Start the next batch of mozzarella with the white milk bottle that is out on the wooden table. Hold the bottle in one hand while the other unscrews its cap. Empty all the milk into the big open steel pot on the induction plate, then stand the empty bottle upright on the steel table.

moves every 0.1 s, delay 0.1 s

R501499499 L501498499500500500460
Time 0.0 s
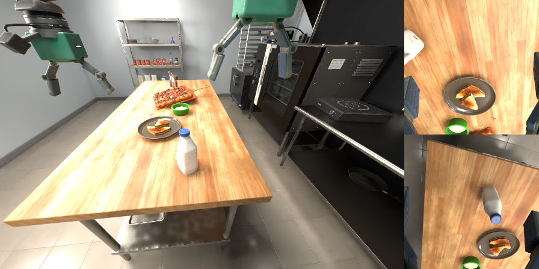C536 R522514315500600500401500488116e597466276 L421529341500600500401500488116e402466258

R499502499499502502500 L501498499500513500460
R498506500498505505500 L501499498500534500460
R496512502497509508500 L500499498500548500500
R494516503497512511500 L500499499500552500466
R493519503496514512500 L500498499500553500500e481515509
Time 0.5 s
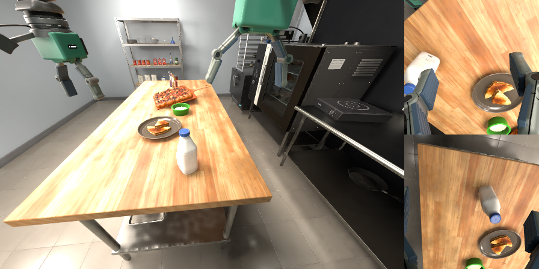C536 R521518316492600497400492497116e599468277 L421529341500600500407500536072e398468259

R493519503496515513500 L501499499500554500500
R493519503495515513500 L501499499500554500500
R493519503495514513500 L501499498500553500500
R494519504496514513500 L503499499500543500500
R493519504496514513500e517515508 L507502500500526500500
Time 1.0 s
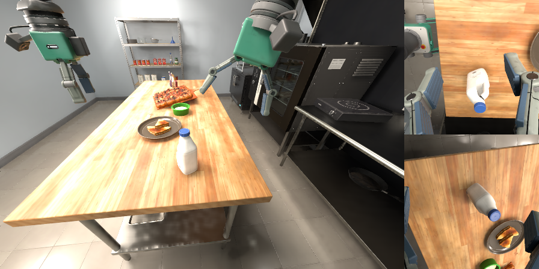C536 R517528318469595494407471524116e607472279 L421529341500600500474500596072e389475262

R493519503496515513500 L513504502500517500500
R493520503495515513500 L518506503500516500500
R494519504496514513500 L520507504500517500500e505508514
R493520504496514513500 L521506503500517500500
R493519504496514513500 L520506503500517500500
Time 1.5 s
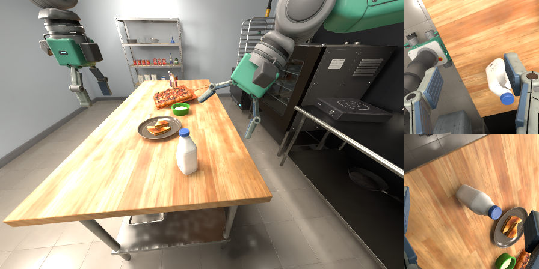C536 R513539321447585498425455549116e614478282 L428533343500600500507500600072e390478266

R492520504496514513500 L520506503501518500500
R493519504496514513500 L520506503501518499500
R493519503496514513500 L519505503500518500500
R492519503496515513500 L519505504500518500500
R492520504496515513500 L520505504500518500500
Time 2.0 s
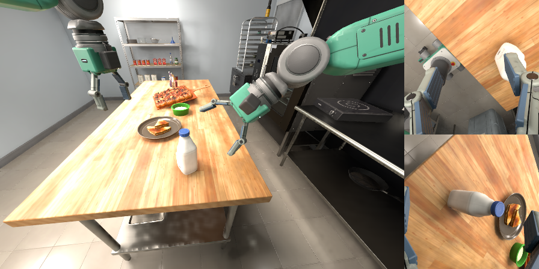C536 R509550323430571508452445568116e618483283 L439536345500600500538500592072e394480271

R492519504496514513500 L520506503500517499500
R492519504496514513500 L519506503500517500500
R493519504495514512500 L519505503500518500500
R493519504495515512500 L519505504500518500500e510511514
R492518504496515513500 L519505504501518499500
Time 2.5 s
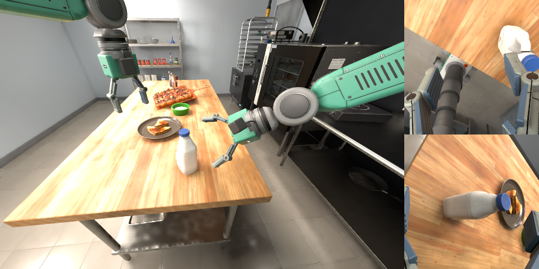C536 R505559326420557521481444580116e616485287 L448540347500600499563501578072e399483277

R492518504496514513500e486513520 L519506503500518499500
R493518505496514513500e487517522 L518505503500518500500
R493518504496514512500e487521524 L519506503500518500500
R494518504496515512500e488526526 L519505503501518500500
R494518503496515513500e488530526 L519506503500518500500
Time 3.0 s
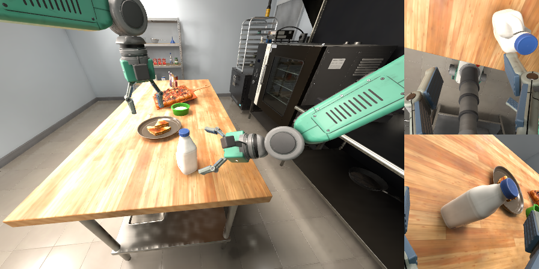C536 R501571329417539540517451585116e609491297 L459543350500600499586500551072e405487283

R494517504496515513500 L519506504500517500500
R494517504496514513500 L519507503500517499500
R494516505496514513500 L518507503501518499500
R494516504496514513500 L518507503501518500500
R494516504496514513500 L518508503500518500500
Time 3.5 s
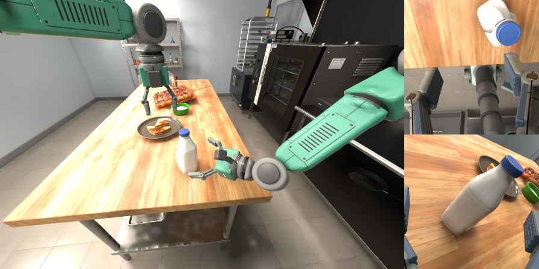C536 R499580332422525558549465580116e603508309 L469547352500600500598500522072e412491287

R495516504496514513500 L518508503500518500500
R496515504496515513500 L517509503500518500500
R496515503496515512500 L517509503500518500500
R496515504496514512500 L516510502500518499500
R496514504496514513500 L515511502501517499500
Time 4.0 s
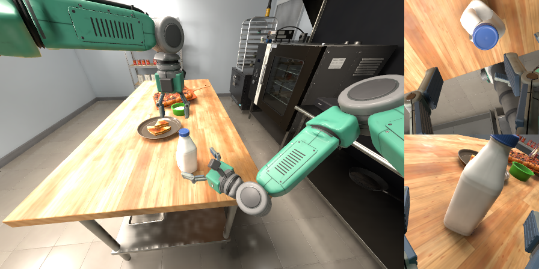C536 R497589334435514575573484566116e595529318 L478552354500600499599500490072e419496292

R496512503496513512500 L513511502501515500500
R497509501497510509500e486525503 L509509501500512500500
R499505501499506505500 L505505499500508500500
hold
R499499499500501500500 L499499498
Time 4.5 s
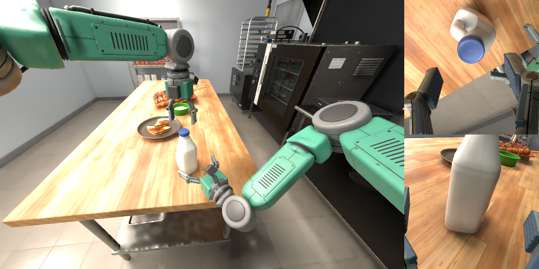C536 R496594336447509585585500553116e589544320 L484557356500600500595500469072e424500294

hold
hold
hold
R499498499
R498497498 L498497497
hold
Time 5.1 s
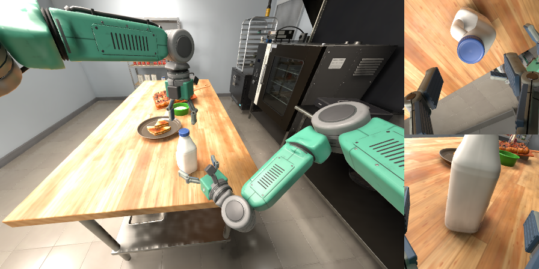C536 R496594336448509585585500552116e588544320 L484557356500600500595500469072e424500294

hold
hold
R493502513 L500503500
R485505527 L501509501e501512506
R478506537 L500521502
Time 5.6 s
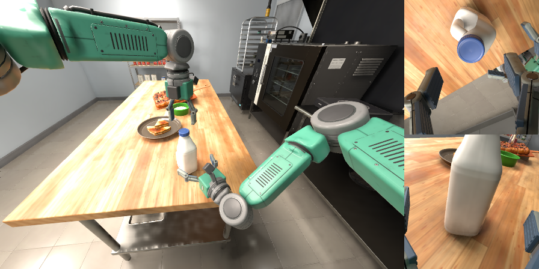C536 R494594338448509585585500552116e588544320 L483557356500600500595500469072e424500295

R475504538 L499529501
R479502531 L499529499
R486500520 L499520498501500499500
R493499509 L499510497
hold
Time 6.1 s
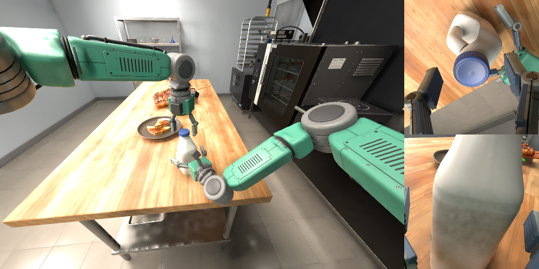C536 R485597355448509585585500552116e582545321 L484571356500600500595500469072e423506297

hold
R500499498500500500460 L500498499500500500460
R500499499500500500460 L500498499500500500460
R499499499500500500460 L499499498500500500460
L499499498
R499498498500500500460
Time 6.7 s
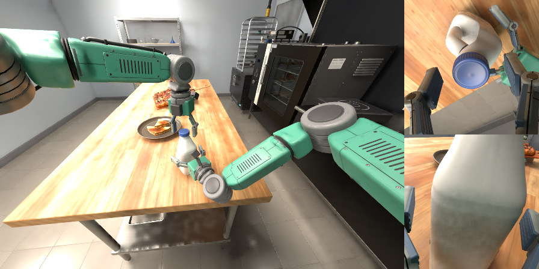C536 R484597356448509585585500552099e581545321 L484571356500600500595500469071e423506297

R500498498500500500460 L500498499500500500460
R500498499500500500460 L500498499500500500490
R500498499500500500460 L500498499500500500490
L499498498500500500490
R499499499500500500490
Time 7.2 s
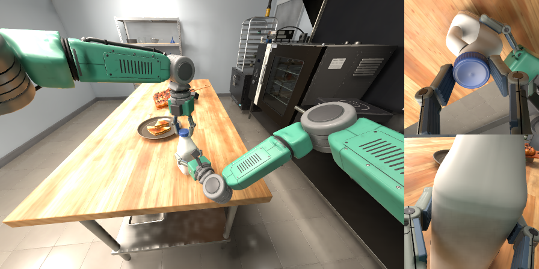C536 R484597355448509585585500552073e582545321 L484571356500600500595500469040e423506297

R499499499500500500490
R500498499500500500490 L500498499
R500498499500500501490
hold
hold
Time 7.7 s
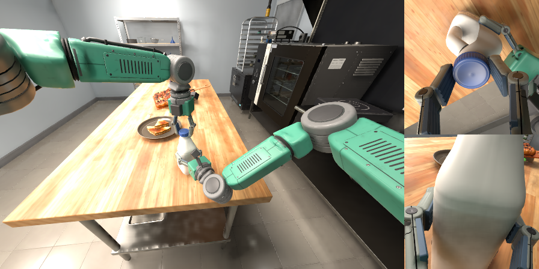C536 R484597355448509585585500552070e582545321 L484571356500600500595500469040e423506297

hold
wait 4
L500498498
hold
hold
L500498498500486500500
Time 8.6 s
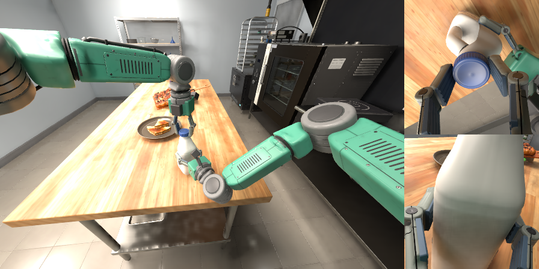C536 R484597355448509585585500552070e582545321 L484571356500600500595500469040e423506297

L500498498500471500500
L500498499500456500500e507497499
R499499499500501500500 L500498499500446500500
L499498499500441500500
L499498498501441500500e508493497
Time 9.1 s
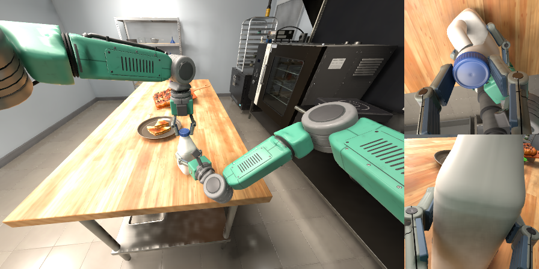C536 R484597355447509584585501553070e582544321 L484571356500600500597500522040e425503296

L500498498500442500500
L500498499500441500500
L500499499500441500500
L500499498500442500500
L500499498500442500500e512494497
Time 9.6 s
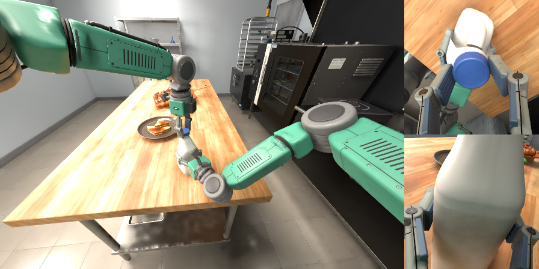C536 R484597356448509585585500553070e582545321 L484571356500600500530500595040e429497293

L500499498500441500500
L500499499500441500500
L500499498500442500500
L500499498500442500500e514497497
L500499498500441500500
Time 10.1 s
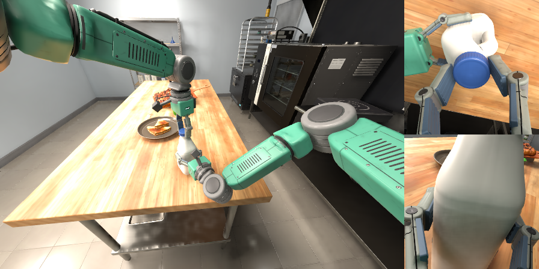C536 R484597356447509585585500553070e582545321 L484571356500600500434500575040e436492290

L500500498500441499500
L500500498500442499500
L500500498500442500500
L501500498499441500500
L501500498500441499500e512501499
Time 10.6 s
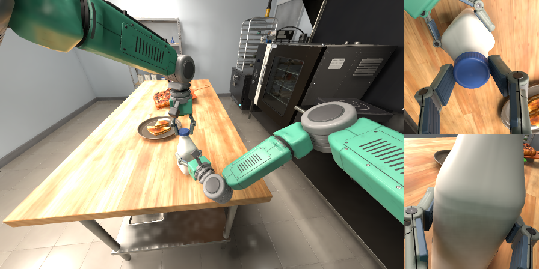C536 R484597356447509585585500553070e582545321 L484570356500600500402500482040e444488286

L500500498500441499500e505502501
L500500498500442499500e501504503
L500501499500442499500e500504503
L501501498500441500500e499504503
L500500498500445500500e502503502
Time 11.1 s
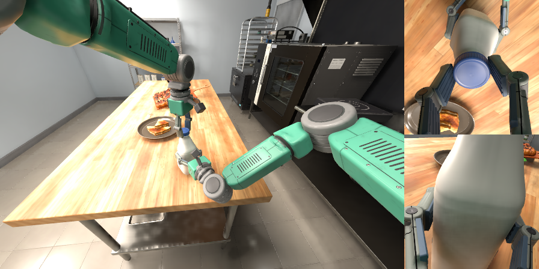C536 R484597356447509585585500553070e582545321 L484570356500600500456500410040e448487284

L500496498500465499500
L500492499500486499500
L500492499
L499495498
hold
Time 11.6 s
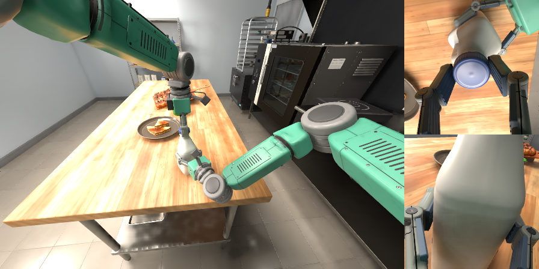C536 R484597356448509585585500553070e582545321 L484569356501600500517500401040e448486283

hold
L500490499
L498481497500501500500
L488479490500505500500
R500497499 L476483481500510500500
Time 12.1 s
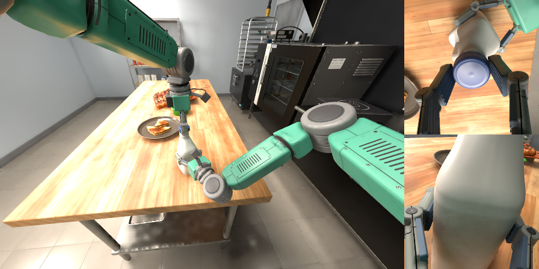C536 R484597355448509585585500553070e581545321 L484565356501600500516500401041e448485282

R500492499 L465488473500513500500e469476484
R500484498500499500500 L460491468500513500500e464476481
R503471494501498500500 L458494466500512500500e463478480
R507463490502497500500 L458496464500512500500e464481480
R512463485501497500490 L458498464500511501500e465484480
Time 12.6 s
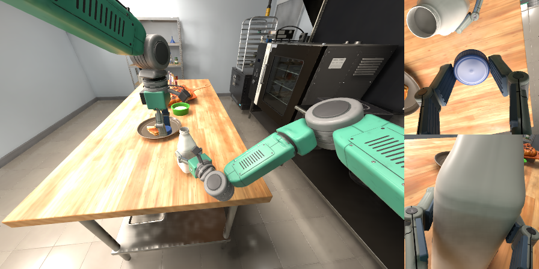C536 R485592355446510584584500554071e584541320 L468560343501600500496500400041e433472272

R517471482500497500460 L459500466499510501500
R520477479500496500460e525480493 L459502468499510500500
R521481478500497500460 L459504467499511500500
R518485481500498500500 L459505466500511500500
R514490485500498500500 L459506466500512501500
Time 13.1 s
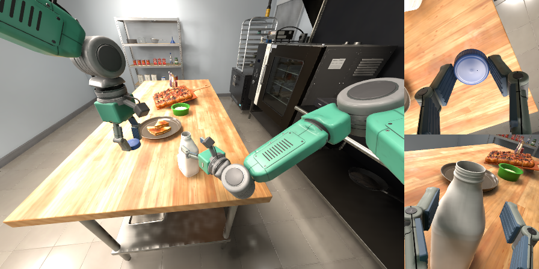C536 R494578346441509581581500559071e596529318 L447561327501600500477500403040e414464260

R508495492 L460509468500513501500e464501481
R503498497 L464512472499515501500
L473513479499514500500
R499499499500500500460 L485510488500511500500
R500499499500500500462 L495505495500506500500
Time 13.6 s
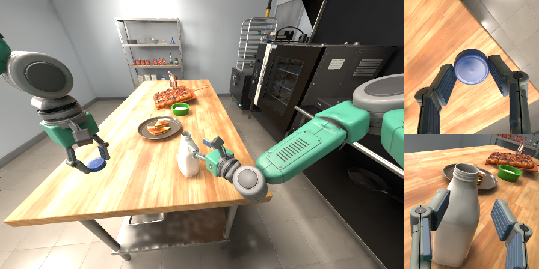C536 R498576343440509579580500560038e601528316 L428567313501600500455500411040e398464250

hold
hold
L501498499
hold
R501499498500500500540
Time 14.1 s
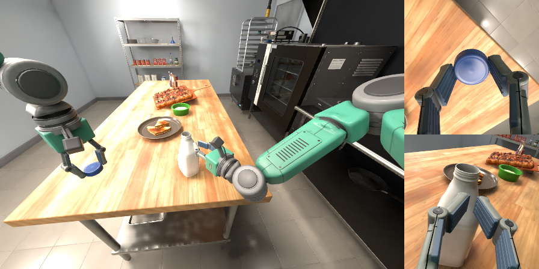C536 R498576343440509579580500560000e601528316 L427569312501600499450500413040e396464250

R502503496500501500540
R504508493500502500540 L501499499
R504514491500502500540 L500504504
R504517489501503500540 L500511511
R503519489500503500540 L499521520
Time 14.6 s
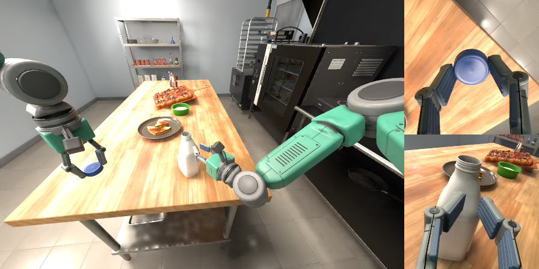C536 R498579341441509580581500559018e600531317 L427569312501600500450500413040e396465250

R502519489500503500540 L498530526
R500520491500504500540 L498537526
R498521494501504500531 L498539524e505526538
R493519501 L498540520e505527536
R489516509500501501500 L499542516501500501500e506528534
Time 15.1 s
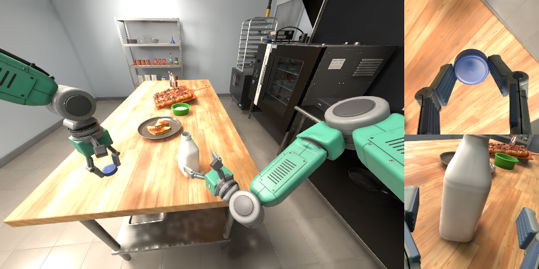C536 R499590336447509584584500554112e594541319 L426585324501600499450499413040e399474267

R485511517 L499543512
R484507522 L500544509
R483504524 L500539506
R484502525 L500534502
R486501521 L500526500
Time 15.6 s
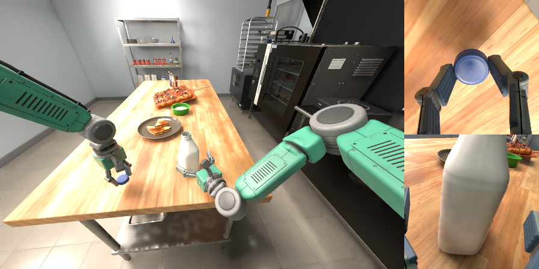C536 R491596345447508585585500553116e587546320 L425607331500600499450499413040e403487282

R490500515 L501519499
R495499507 L501510499
L501503498
hold
R501499499500500500460
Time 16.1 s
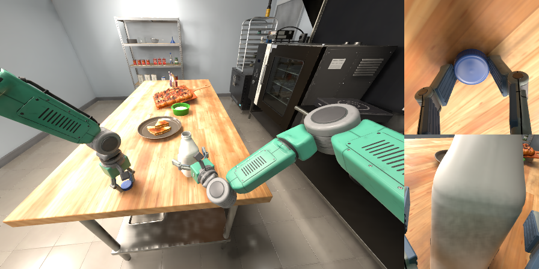C536 R487597352447508585585500553116e584546321 L425616331500600500450500413040e406492287

R501499499500500500460
R501499499500500500460
hold
hold
R500499499500500500460
R500499499500500500460
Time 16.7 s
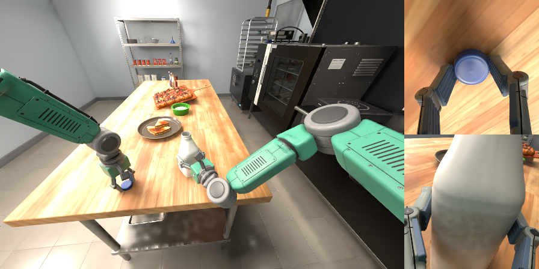C536 R487597352447508585585500553072e584546321 L425616331500600500450500413040e406492287

R501499499500500500490
R501499499499500500490
R501499499499500500490
hold
hold
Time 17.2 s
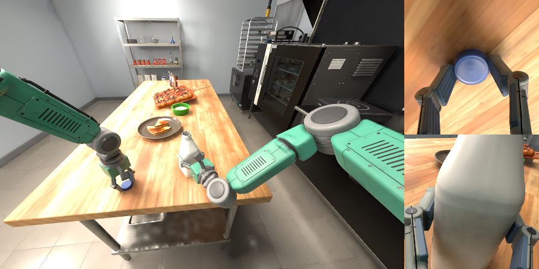C536 R487597352447508585585500553070e584546321 L425616332500600500450500413040e406492287

hold
hold
hold
hold
R502499499
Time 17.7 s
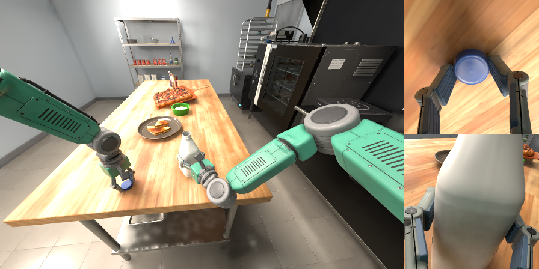C536 R487597352447508585585500553070e584546321 L425616332500600500450500413040e406492287

hold
hold
hold
R502493499e499493500 L500500498501500500531
R502486498499499499500 Le496504502
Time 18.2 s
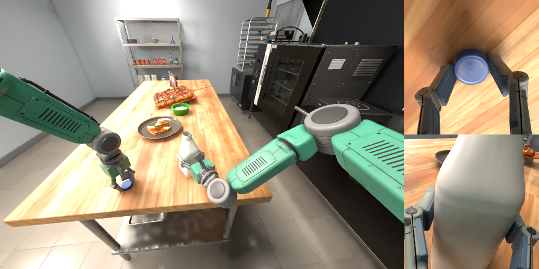C536 R487597352447508585585500553070e585546321 L425616332500600500450500413040e406492287

R503474496500498500500 L501499498
R505466494501497500500 L501499498500500500500
R510462491501497501500 L501497499
R514465487501497500500 L501495498
R517470483501497500500 L501488498
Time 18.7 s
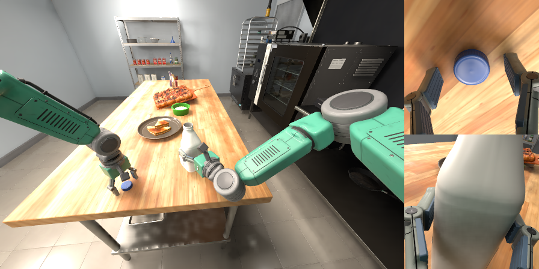C536 R490585349444510582583500556070e590536319 L425617331500600500450500413071e405492286

R518475482501497500500 L501479497
R517482484500498501500 L501467495
R513487487e514491495 L501458492
R507492492501499501500e506495497 L502454488
L502455483
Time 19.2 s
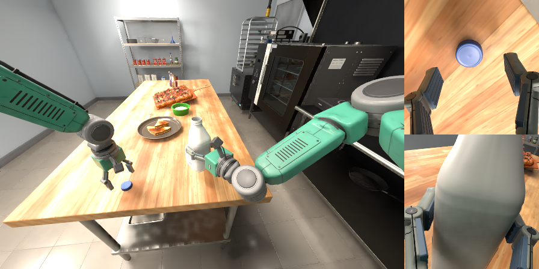C536 R498576342441510580580500560070e600528316 L425602329500600500450500413071e403484280

L502458478
L502462474e492478471
L503469474
L502477477
L502488486
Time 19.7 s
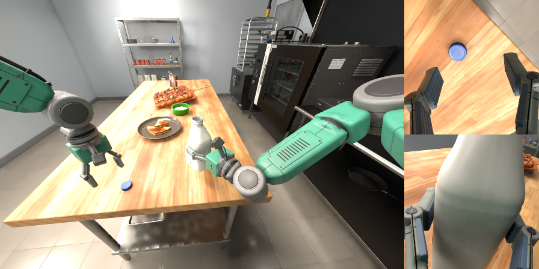C536 R498576342440510580580500560070e601528316 L427584318500600501450501413071e400471264

L501495494
hold
hold
hold
hold
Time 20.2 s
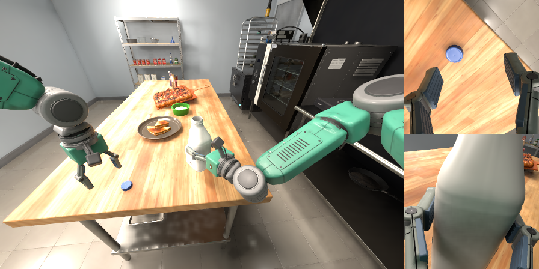C536 R498576342440510580580500560070e601528316 L427582316500600500450500413071e400469260

hold
R500496498 L501499499
hold
hold
hold
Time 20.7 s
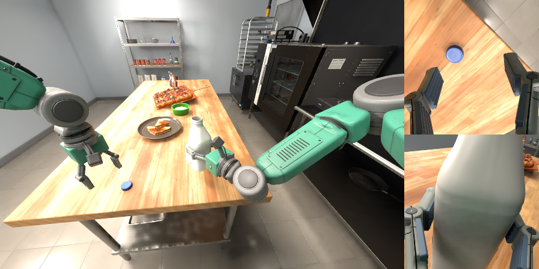C536 R498576342440510580580500560070e601528316 L427582316500600500450500413071e400469260

B500498497
B498491488
B497480475
L505497498 B494469461
B493460449
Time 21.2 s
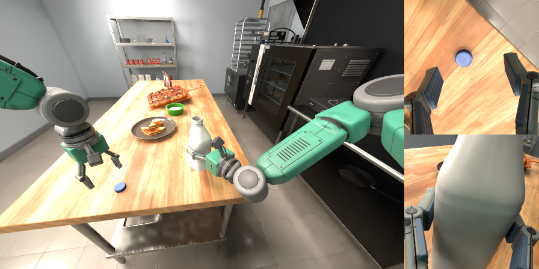C536 R499576342440510580580499560070e602528317 L429583316501600500450501413071e402469260

B490452438
B489445430
B487442424
B487440420
B486440419
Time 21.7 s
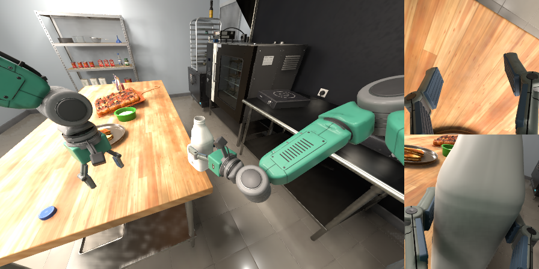C536 R500576342440510580580500560070e598528318 L429582316500600500450500413071e398468257

B487441422
B487444426
B489449432
B491456441
B493464452
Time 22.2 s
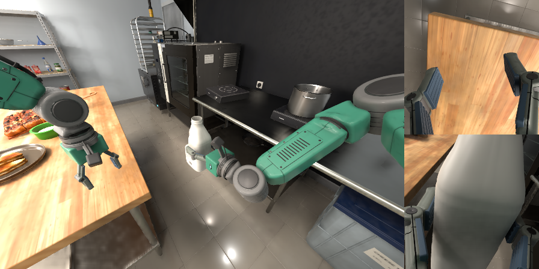C536 R497576342440509580580500560070e595527318 L427582316499600500450499413071e395469258

B495473465
B497484479
B500494490
B506500490
B516501480
